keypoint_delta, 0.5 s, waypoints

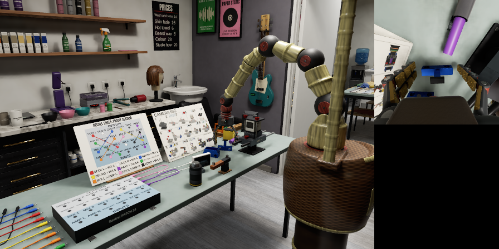R 237 588 1653, 0 100 0, 96 0 -28, 110. Base. Camera 629, 0 27 96, 100 1 0

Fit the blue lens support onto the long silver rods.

R501518499500499501500499501 B500500500
